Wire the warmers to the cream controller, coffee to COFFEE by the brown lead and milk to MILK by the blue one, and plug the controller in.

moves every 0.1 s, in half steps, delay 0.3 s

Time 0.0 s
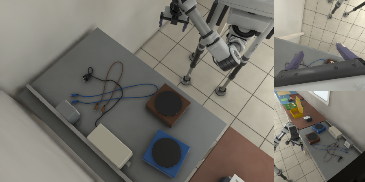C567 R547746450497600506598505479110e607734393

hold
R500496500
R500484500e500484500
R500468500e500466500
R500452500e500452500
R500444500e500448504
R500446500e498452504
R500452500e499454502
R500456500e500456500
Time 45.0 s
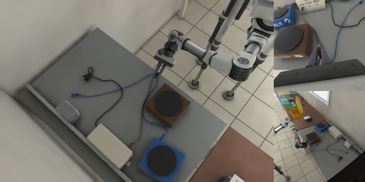C567 R529789401457564436417500556012e617728377

R573522472
R564516463500504500500
R550512463
R536510469
R518506482
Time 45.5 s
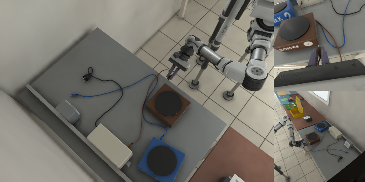C567 R549796399449564442425500566012e637732366

hold
hold
hold
R500500500
R494502495
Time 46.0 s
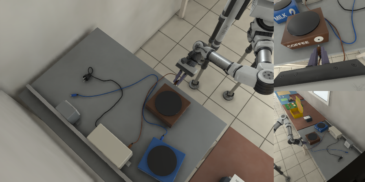C567 R555798393449564443425500566012e643732363

R484506487
R477506484
R479504483
R483500485
R487500487
R487500487
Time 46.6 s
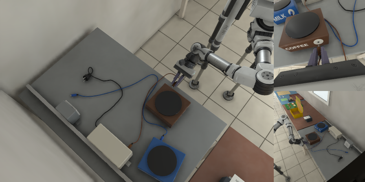C567 R552798391449564442425500566012e643733363

R489500486
R486500484499500502500
R483500480496498503500
R483500480
hold
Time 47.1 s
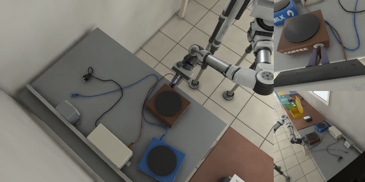C567 R549798388450565443425500566012e643734363

hold
R496502496499500502500
R502504501500500500500
R503504504
hold
hold
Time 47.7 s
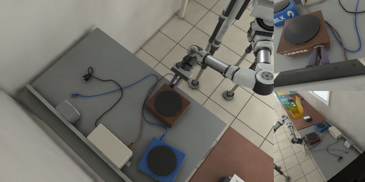C567 R549798387450564442425500566012e642734363

R502504501501500498512
hold
hold
hold
hold
hold
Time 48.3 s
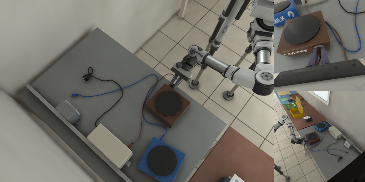C567 R549799387450564442425500566013e642734363

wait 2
R505490507e504486502
R511476514
R517460520
R519450521
R515444519e513488500
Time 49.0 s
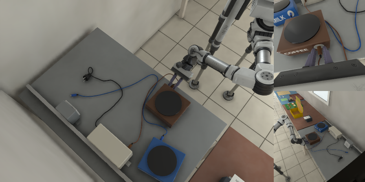C567 R550798388450565442425501566024e642734363

R511444514e515506492
R505456507e513506493
R502468501e507498499
R500482500
hold
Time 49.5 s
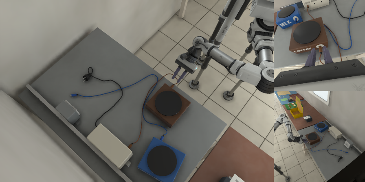C567 R553785393450565442425500566024e645730364

R500500500
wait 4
B501497500
B502493500
B504488500
B505483500
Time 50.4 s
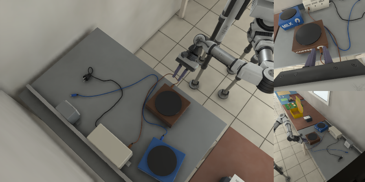C567 R553782393450564442425501566024e646730364

B507478500
B508473500
B510469499
B511465499
B512462499
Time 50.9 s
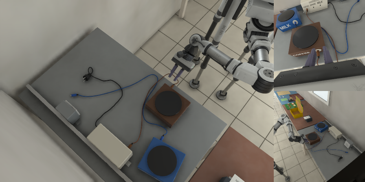C567 R545782393450564442425501566024e636730364

B513459500
B513457500
B514455500
B514454499
B515453499
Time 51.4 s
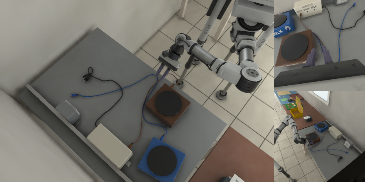C567 R526782394450564442425501566024e616730365

B515452500
B515453500
B514454500
B514456499
B513458499
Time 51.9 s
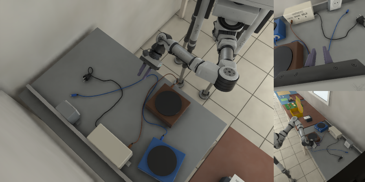C567 R501782395450564442425501566024e591730366

B512460499
B511464500
B510467500
B509472500
B508476500
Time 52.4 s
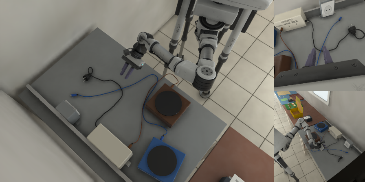C567 R481782396450565442425501566024e573730367

B506481500
B505485500
B503490500
hold
hold
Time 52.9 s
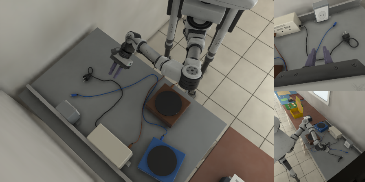C567 R466782397450565442425501566024e559730367

hold
R483502494500504500500
R464506487500510500508
R440508477500518500500
R423508471500526500500
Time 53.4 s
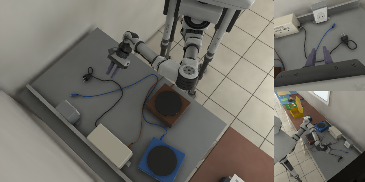C567 R464782397450564442425501566024e556730368

R408508465500534500500
R402510464500538500500
R398510463501540503500
R396508462501540503500e483526498
R396508462501540503500e474520503
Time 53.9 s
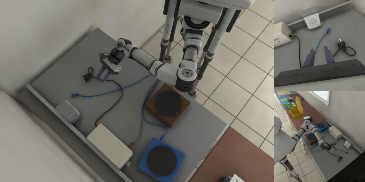C567 R446784391440565454440501580032e555735366

R402510464499538502500
R418522472499536502500
R439534479500532500500
R465540489502524501500
R484534496502514501500
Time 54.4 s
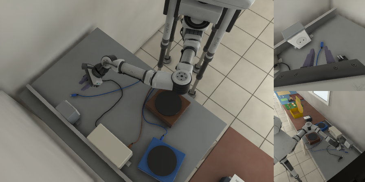C567 R421787381427564476469500595032e548741367

R496522503
R499508502500502500500
hold
hold
hold
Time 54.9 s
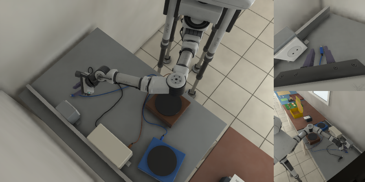C567 R415794380425564487483500598032e547746367

R491516500500502500500
R482534500500504500500
R478550500
R481552497500502500500
R487544498
R494532499
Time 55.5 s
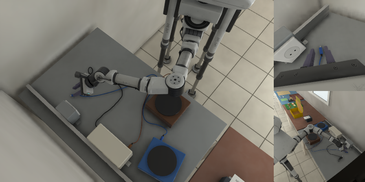C567 R412798380424565488485500599032e544750367

R500516500
R502506501
hold
R500502500500500500468
hold
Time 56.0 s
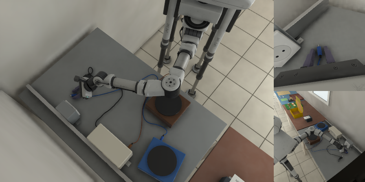C567 R410806379424564489485500599032e542755368

hold
hold
hold
hold
hold
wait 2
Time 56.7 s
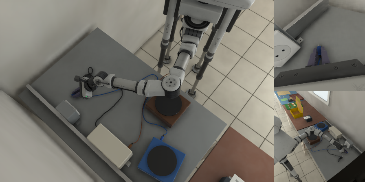C567 R410806380424564489485500599012e542755368

hold
R502484496500498500500
R510464489500494500500e510472498
R533454474500486500500e534464490
R562460457500480500500
R585472442500476500500
R596484434500474500500
R601490432500472500500e589488482
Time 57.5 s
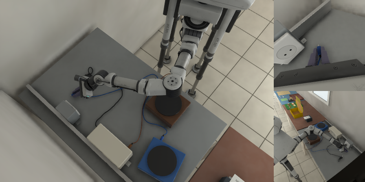C567 R413801377425564485481500598012e545751367

R601490432500472500500e587484487
R601488432500472500500
R599490431500472500500
R601490432500472500500
R601490432501472498500e583488503
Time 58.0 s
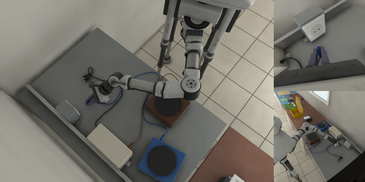C567 R436796362430564469460500591012e566747362

R601490432500472500500e579486508
R598490433500472500500e575488511
R590498435500472500500e564494512
R572506440501474498500
R541520453499480497500
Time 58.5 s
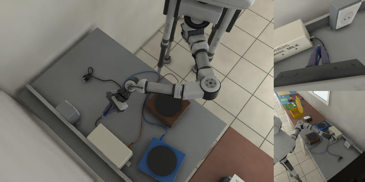C567 R464794343440564452437499578012e590745363

R512526468498488499500
R496520485
R496508494500498500500
hold
hold
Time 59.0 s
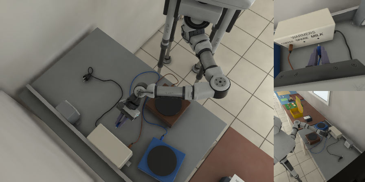C567 R476797331449564442425500566012e595747363

hold
R500500500
R498500499
R490504493
R480506486
R476506481
R480502481
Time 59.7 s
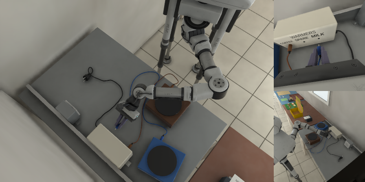C567 R475797330450564442425500566012e594747363

R486500484
R487500485
R487500485
R488500488499502502500
R487500485
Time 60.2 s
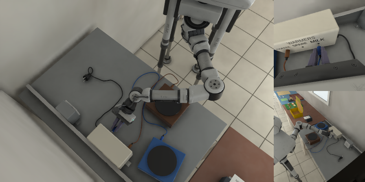C567 R470798326450564442425500566012e589748362

R487500482
R484500479496500503500e483498498
R483500480e487500498
hold
hold
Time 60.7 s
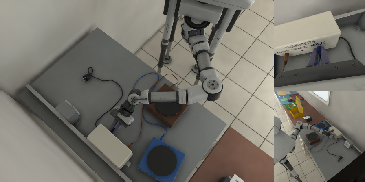C567 R468798324449564443425499566012e588749362

R486500479
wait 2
R496500491496500503500
R502498501499500502500
R505498503
R503498504500500500500
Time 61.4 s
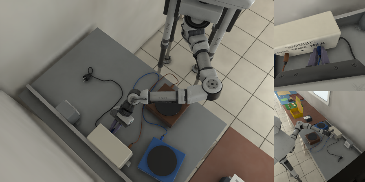C567 R468798324449565443425500566012e587748362

hold
hold
R503498504500500500512
hold
hold
hold
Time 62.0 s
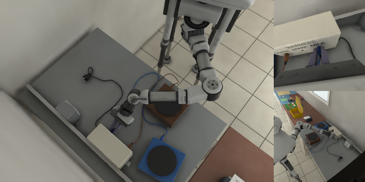C567 R468798324449564443425500566012e588748362

hold
hold
hold
hold
hold
hold
